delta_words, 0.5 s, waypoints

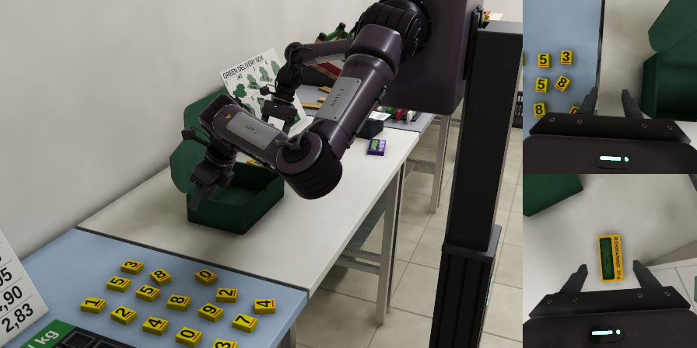R 29 708 1841, -30 91 -29, -69 0 72, 84. L -144 643 1279, -38 90 19, 45 0 90, 44. Base. Camera 783, 0 41 91, 100 0 0

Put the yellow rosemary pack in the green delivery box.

R left 21 down 58 near 18 ccw 1 close 6 L left 1 tipaway 0 B500500500
